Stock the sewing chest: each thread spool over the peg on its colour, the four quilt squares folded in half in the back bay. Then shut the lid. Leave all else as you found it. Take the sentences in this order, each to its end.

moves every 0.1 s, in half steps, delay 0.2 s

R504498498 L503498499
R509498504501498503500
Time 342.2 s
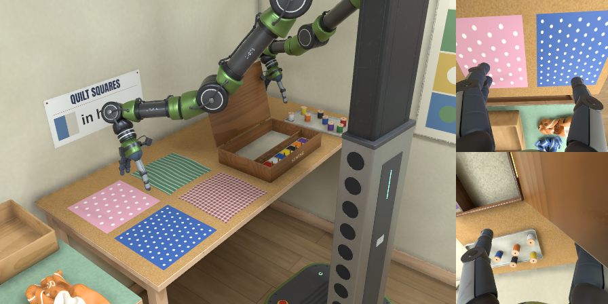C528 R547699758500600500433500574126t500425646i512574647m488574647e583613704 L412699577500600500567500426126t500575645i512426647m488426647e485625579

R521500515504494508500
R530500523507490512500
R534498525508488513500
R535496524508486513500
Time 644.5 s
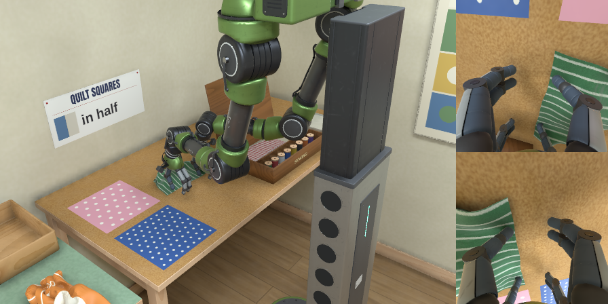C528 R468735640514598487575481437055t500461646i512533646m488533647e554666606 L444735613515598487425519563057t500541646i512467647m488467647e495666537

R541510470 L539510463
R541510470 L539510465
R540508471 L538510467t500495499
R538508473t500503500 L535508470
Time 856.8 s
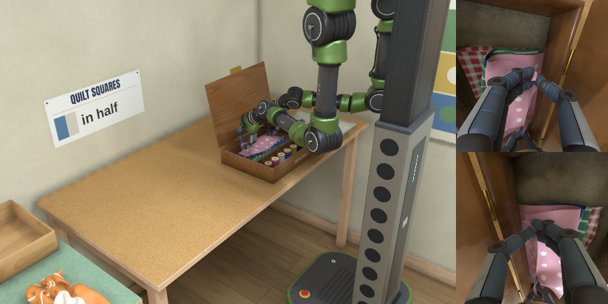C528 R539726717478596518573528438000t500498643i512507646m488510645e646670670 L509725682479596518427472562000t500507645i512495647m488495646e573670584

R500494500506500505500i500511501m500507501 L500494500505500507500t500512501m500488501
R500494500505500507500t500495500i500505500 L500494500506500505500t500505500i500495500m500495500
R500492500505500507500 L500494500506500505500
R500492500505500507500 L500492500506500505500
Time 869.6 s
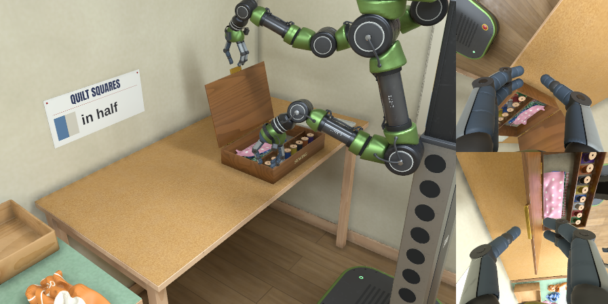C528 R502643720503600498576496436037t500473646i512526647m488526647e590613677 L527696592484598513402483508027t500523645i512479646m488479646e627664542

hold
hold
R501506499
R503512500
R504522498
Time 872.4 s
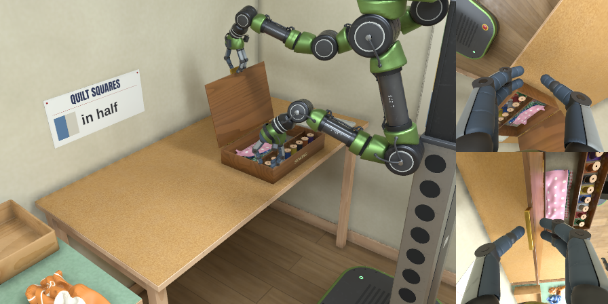C528 R502650720503600498576497435023t500480646i512520647m488520647e591616676 L527696592484598513402483508027t500523645i512479646m488479646e627664542

Rt500506500i500495500m500495500
Rt500506500i500495500m500495500
Rt500500499i500494500m500495500
Ri500494500m500495500
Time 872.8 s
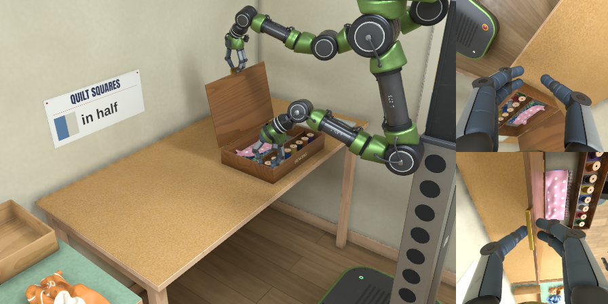C528 R502650720503600498576497435010t500487646i512514647m488514647e591616676 L527696592484598513402483508027t500523645i512479646m488479646e627664542

Ri500499500m500494500
Rm500494500
Ri500498500m500497500
Rt500507497i500493497m500495497
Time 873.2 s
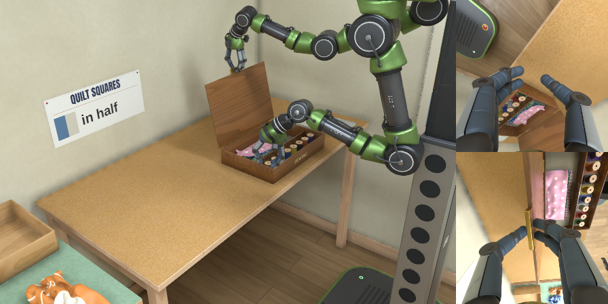C528 R502650720503600498576497435007t500485645i512510647m488509647e591616676 L527696592484598513402483508027t500523645i512479646m488479646e627664542

Rt500513495i500488496m500491495
Rt500517492i500487494m500487493
Rm500488494
hold
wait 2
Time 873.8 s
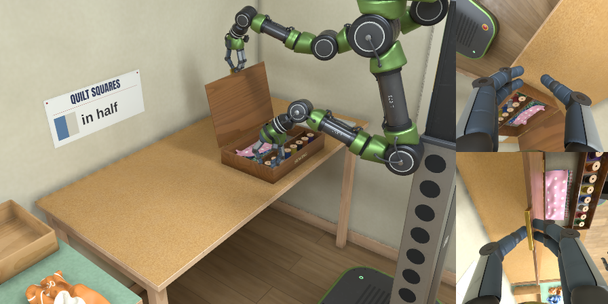C528 R502650720503600498576496435003t500487644i512508646m488508646e591616676 L527696592484598513402483508027t500523645i512479646m488479646e627664542

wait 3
R510494495501500501500
R516492488503500506500
R527490479506500508500
R538488470509500511500
R548486462512500514500
R556488456513500515500
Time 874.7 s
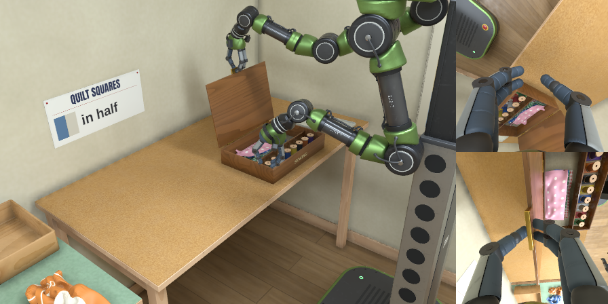C528 R504650718501600499576499435003t500487644i512508646m488508646e593620675 L527696592484598513402483508027t500523645i512479646m488479646e627664542

R560490452515500516500
R561490450514500518500
R561492450514500518500
R561496450514500518500
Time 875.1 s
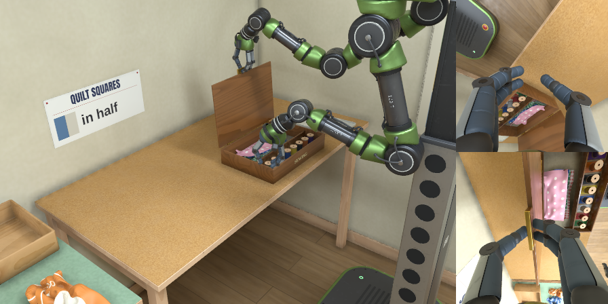C528 R511648712493600506576509436003t500487644i512508646m488508646e600634669 L527696592484598513402483508027t500523645i512479646m488479646e627664542

R560498452515500516500
R561500453515500516500
R560502455515500516500
R559504456513500515500
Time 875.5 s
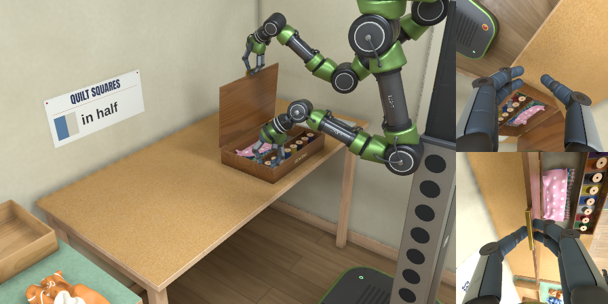C528 R520649705483598514574522437003t500488644i512508646m488508646e610647663 L527696592484598513402483508027t500523645i512479646m488479646e627664542

R553504459512500514500
R546504467511500512500
R534502477
R521498486503500506500
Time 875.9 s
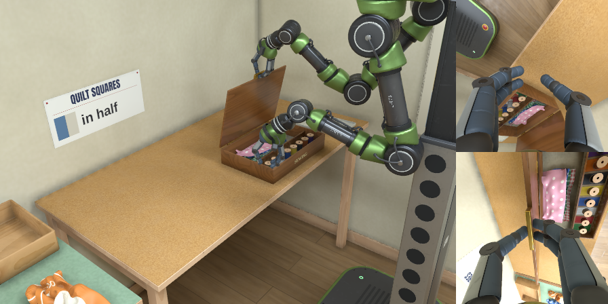C528 R528650697475594522572533439003t500488644i512508646m488508646e621656656 L527696592484598513402483508027t500523645i512479646m488479646e627664542

hold
R506494500
hold
hold
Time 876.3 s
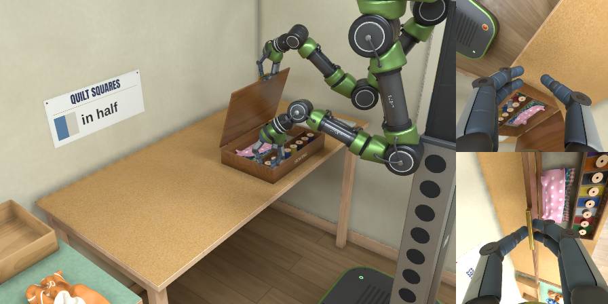C528 R532651694472593524571537440003t500488644i512508646m488508646e626659654 L527696592484598513402483508027t500523645i512479646m488479646e627664542

R517498491504500504500
R529504480507500507500
R544512467511500512500
R555520458512500516500
R564528450515500519500
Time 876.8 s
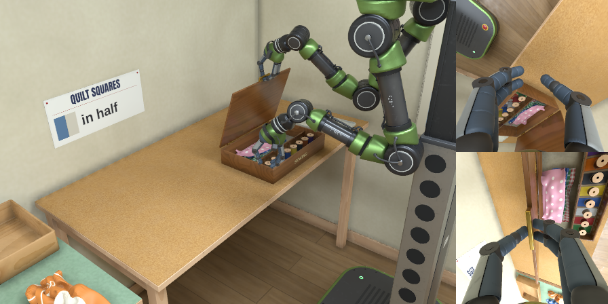C528 R533652693470592525570539441003t500488644i512508646m488508646e629660652 L527696592484598513402483508027t500523645i512479646m488479646e627664542

R570534447518500522500
R571542445520500523500
R571546445520500523500
R570552447520500523500
